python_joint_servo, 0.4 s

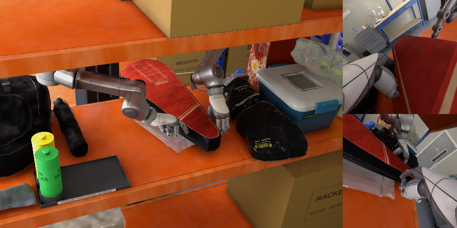R joints 65 70 -68 95 113 -37 -40, 714 -275 62, 19 14 -97, 43 88 21, 0, tips 27 85 102, 30 121 130, 6 43 71, -11 40 63. L joints 85 29 -91 83 56 -49 69, 755 -57 29, -2 -5 -100, -93 36 0, 34, tips 15 -28 134, 25 -80 135, 6 -75 135, -11 -73 131. Torso joints 688. Base. Camera 1604 -1269 1064, -56 62 -55, 72 69 5
right.servo_j([1.142, 1.216, -1.180, 1.660, 1.964, -0.646, -0.690])
right.gripper.move(0.000)
right.move_thumb(0.027, 0.085, 0.102)
right.move_index(0.030, 0.121, 0.130)
right.move_middle(0.006, 0.043, 0.071)
right.move_ring(-0.011, 0.040, 0.063)
left.servo_j([1.486, 0.501, -1.594, 1.451, 0.975, -0.848, 1.202])
left.gripper.move(0.034)
left.move_thumb(0.015, -0.028, 0.134)
left.move_index(0.025, -0.080, 0.135)
left.move_middle(0.006, -0.075, 0.135)
left.move_ring(-0.011, -0.073, 0.131)
torso.move(0.688)
base.move(0.000, 0.000, 0.000)

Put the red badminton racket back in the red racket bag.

right.servo_j([1.118, 1.249, -1.130, 1.632, 2.022, -0.702, -0.761])
right.move_thumb(0.027, 0.086, 0.103)
right.move_index(0.031, 0.120, 0.131)
right.move_middle(0.006, 0.043, 0.070)
right.move_ring(-0.010, 0.040, 0.063)
left.servo_j([1.486, 0.501, -1.595, 1.451, 0.974, -0.847, 1.203])
left.move_thumb(0.014, -0.028, 0.134)
left.move_index(0.025, -0.079, 0.135)
left.move_middle(0.006, -0.076, 0.135)
left.move_ring(-0.011, -0.074, 0.131)
